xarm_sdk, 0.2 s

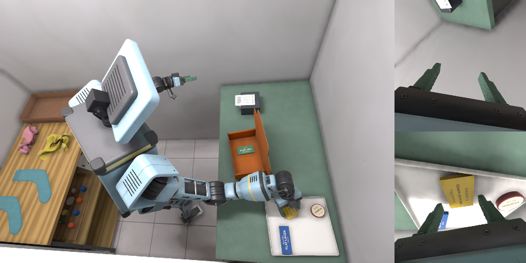R 429 -624 32, -11 -41 -90, 97 -26 0, 72. L 530 213 231, 92 -22 -33, 0 84 -54, 79. Base. Camera 125 -663 1229, 18 49 -85, 77 -61 -19
right.set_servo_cartesian([428.9, -623.9, 32.3, -180.0, 25.3, 74.8])
right.set_gripper_position(559)
left.set_servo_cartesian([530.4, 213.2, 231.2, -121.4, 50.4, -128.4])
left.set_gripper_position(610)
base.move(0.0, 0.0, 0.0)

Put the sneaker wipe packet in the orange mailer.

right.set_servo_cartesian([429.0, -624.2, 21.9, -180.2, 25.4, 74.8])
left.set_servo_cartesian([530.5, 213.2, 231.4, -121.4, 50.4, -128.4])
base.move(0.0, 0.1, 0.0)
